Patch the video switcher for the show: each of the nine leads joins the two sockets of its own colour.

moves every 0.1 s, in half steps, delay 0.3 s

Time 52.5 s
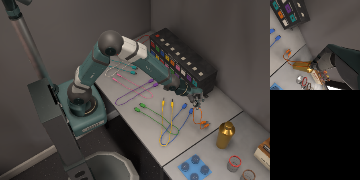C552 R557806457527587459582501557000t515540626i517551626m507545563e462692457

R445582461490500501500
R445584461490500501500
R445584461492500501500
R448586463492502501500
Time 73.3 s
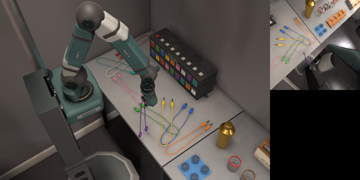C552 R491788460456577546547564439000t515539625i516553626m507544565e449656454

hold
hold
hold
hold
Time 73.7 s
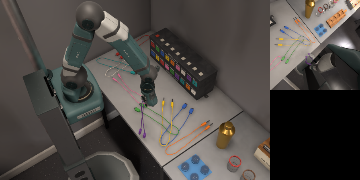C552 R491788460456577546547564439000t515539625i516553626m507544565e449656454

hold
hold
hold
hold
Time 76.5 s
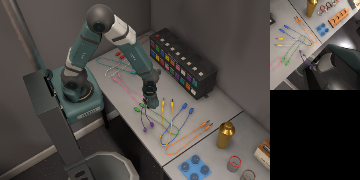C552 R493796462455577546547564439000t515539625i516553626m507544565e457660455

R490506513
R493506511500498500500
hold
R500500502
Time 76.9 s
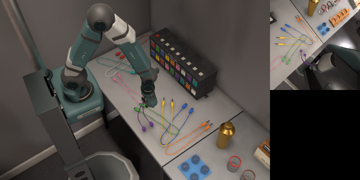C552 R490798466455577546547564439000t515539625i516553626m507544565e458660457

hold
hold
R482496486501490508500
R461494475504482517500
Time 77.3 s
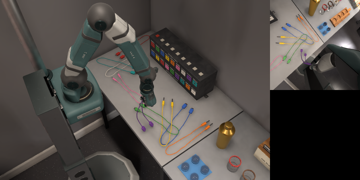C552 R490798467455577545548564440000t515539625i516553626m507544565e458660457

R449502489505478527500
R443510519502478533500
R447520554498480530500
R450528576493482521500
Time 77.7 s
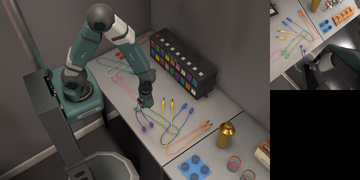C552 R482798464442570541547570446000t515539625i516553626m507544565e459660456

R449536580489490509500
R454544575486498500500
R459554569486502496500
R463560568487502494500
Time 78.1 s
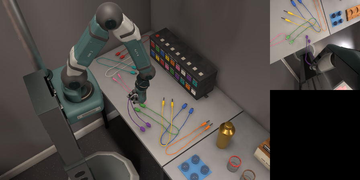C552 R470803478427562529542574448000t515539625i516553626m507544565e465665467

R467564570486496500500
R469566571483488506500
R468566573481488508500
R467564570479490505500
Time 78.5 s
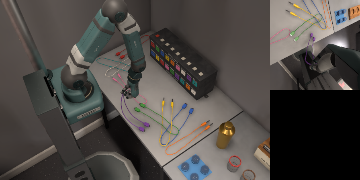C552 R461816493427565521543568440000t515539625i516553626m507544565e469674487

R467564570479492503500
R467566568480492501500
R470572559483498494500
R476580547489504489500
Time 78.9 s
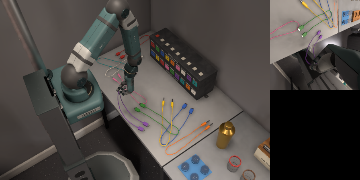C552 R453830509423564504546560434000t515539625i516553626m507544565e467691510

R481586538492506487500
R483590534493506489500
R484592532495506489500
R484590530497504490500
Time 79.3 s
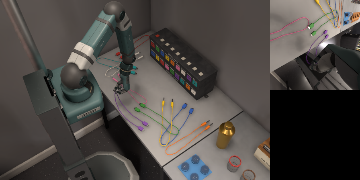C552 R447847520427568497549549428000t515539625i516553626m507544565e460708525

R484576526497504492500
R489558521499502494500
R494532511
hold
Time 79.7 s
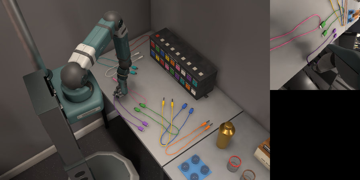C552 R444866526432573497550543425000t515539625i516553626m507544565e455727532

R500500500
hold
hold
hold
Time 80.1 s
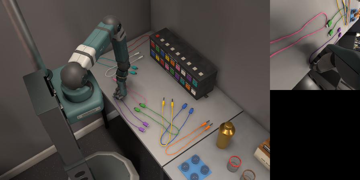C552 R443871528433574497550542425000t515539625i516553626m507544565e454731533

Rt501508498i501492498m500500501
Rt501501499i500500499m500500504
Rt500493500i499508500m500499507
Rt501490499i499511499m500499508
Rt501490500i499511499m500500502
Rt500494500i499506500m500500502
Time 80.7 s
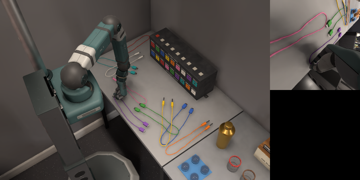C552 R443871528433574497550542425000t514539625i516554626m507544567e454731533

Rt500498500i499504500m500500502
Ri500503501
Ri500504501
hold
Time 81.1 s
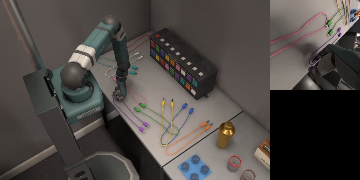C552 R443870528433574497550542425009t515529624i515563625m507544572e454731533

R508490499500504500500i499504501
R524468499500508500500
R530452500500510500500i499500500
R526448499500508500500i500498500
R516460500
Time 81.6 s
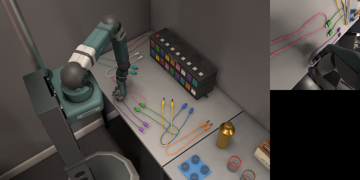C552 R445869528433574498549542424010t515529624i515566626m507543574e456728532

R506480501500502500500
hold
hold
hold
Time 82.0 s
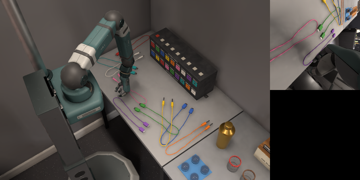C552 R449860528433574501545542421010t515529624i515565626m507543574e459721529

Rt500499500i500502500
Rt499491502i499512502
Rt499476502i499527501
Rt500465500i500534499
Rt501468497i501529496
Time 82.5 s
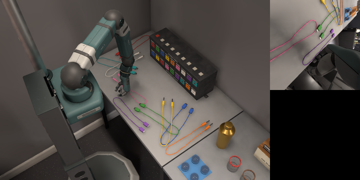C552 R449859528433574502545542421010t515529624i515565626m507543574e459720529

hold
hold
Rt500496499
hold
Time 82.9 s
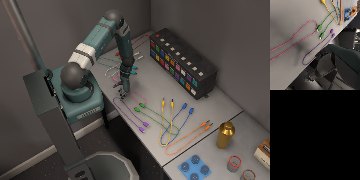C552 R449859528433574502545542421064t515494625i515601625m507543574e459720529

Rt500504501i500497501
R502500516513492496500t500516501i500487501
R507500539534480490500t500512501
R512500564552468485500t500511499i500490497
R516500581566460476500t500509493i500491488
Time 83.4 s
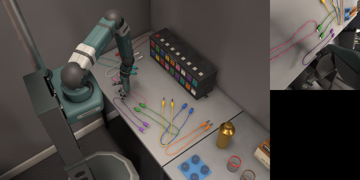C552 R450859528433575502546543422067t515490624i515602625m507543574e458719529

R517500589570456471500t500513485i501488482
R518502593571454465500t500511484i501490485
R518510593570454461500t501511488i501490492
R518518593568454454500t501512494i501490498
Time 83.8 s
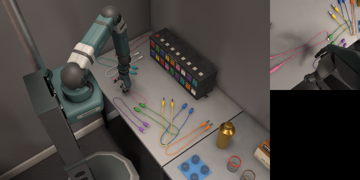C552 R453860544441579518568560458042t516507621i515584619m507543574e454713530

R518524593567458450500i501489500
R516528593565460448500t501509499i500495500
R512524578555470451500t501503500i500499500
R511518558543480461500t500502498i501494497m500500498
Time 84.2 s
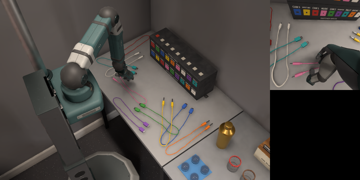C552 R457862565456580540589543514020t516522607i517571607m507543574e452724533

R506512533527488477500t500499500i500498500m499500500
R503506510511496489500t500501501
Rt501506499i501494499m500500499
Rt500500501i500501501m500501500
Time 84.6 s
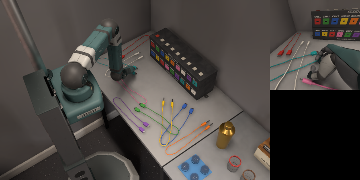C552 R460866581470574560591503541011t517527605i518564606m507543573e450741535

Rt500500501m500500501
Rt500498501
R496502498i500499500
R483508492500498500500t500503499i500496499m500500498
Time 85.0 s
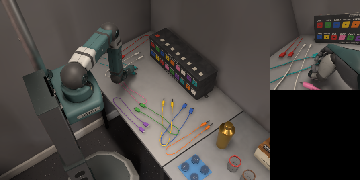C552 R460867582471573562591500542008t517530606i518563607m506544573e450742534

R470512486500494500500t500501499i500499499m500501500
R458516482500492500500t500501500i500501500
R454518480500492500500m500500501
R460524481500494500500
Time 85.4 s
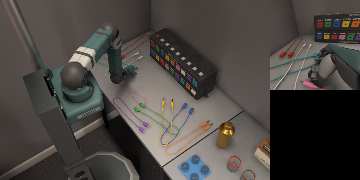C552 R459867581471573562590500543009t517529607i518563608m506543574e449743535

R470530486500494500500
R484528496
R496524499
hold
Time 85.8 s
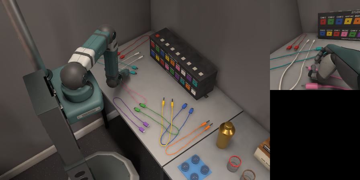C552 R449873576467573560588500548009t517530607i518564608m506543574e444749536

hold
Rt499505500i500496500
hold
Ri500496500
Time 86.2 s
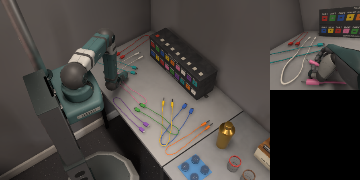C552 R448876576467573559587500549008t518530606i518564607m506543574e444752535

Rt499498500i500496501
Ri500496501
R500504500i500496501
Ri500495500
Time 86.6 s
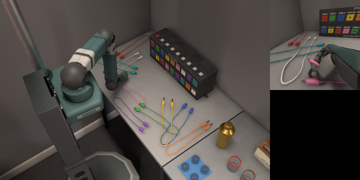C552 R448876576467573559587500549003t519534606i518561607m506543574e444752535

Ri501495500
Ri500497500
Rt500502499i500499499
Rt500504499i500498498m500500497
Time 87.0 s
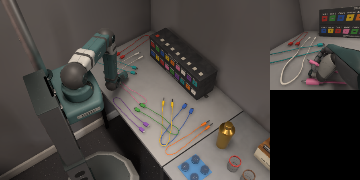C552 R448876576467573560587499549003t518531606i518557608m506543574e444752535

hold
Rm500500497
Rm500500497
hold
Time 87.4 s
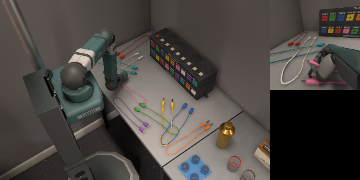C552 R448876576467573560587500549002t518532606i519556607m506543573e444752535

Rm500500497
hold
Rt500503498i501496498m500500497
Ri501495498m500500497
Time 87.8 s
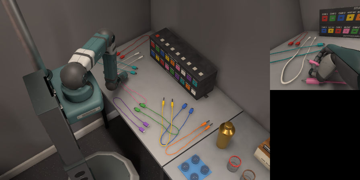C552 R448876576467573560587499549001t519534606i519556607m506544569e444752535

R502496500t500504498m500500497
R502478500m500500497
R510454499499506506500t500503499m500501498
R537434493497524522500t499501499i500496498
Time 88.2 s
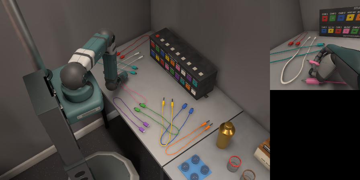C552 R448876576467573560587499549001t519534606i519556607m506544566e444752535

R568424489497540536500t499500500i500497499m500501500
R589426485496552544500t500500499m500500502
R601432483498560548500t501501499i501496498
R605444481498566550500t501502499m500500501
